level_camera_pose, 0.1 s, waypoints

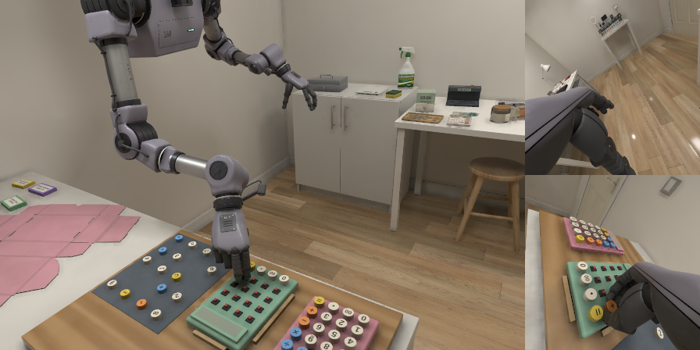R -85 534 658, 1 100 -2, 10 -2 -99, 16, tips 14 31 124, 22 63 124, 5 63 124, -12 43 56, -28 41 51. L 112 386 1453, 0 100 0, -92 0 40, 96, tips 15 12 123, 26 -105 124, 5 -106 125, -16 -106 122, -40 -102 103. Base. Camera 588, -3 42 91, 100 8 0
R479634415501600498510498401016t500500500i500500500m500500500r500500500l500500500 L528596613500600500408500540096t500500500i500500500m500500500r500500500l500500500 B500500500

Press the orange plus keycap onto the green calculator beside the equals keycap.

R479631415501600498510498401024t500495500i500505500m500505500
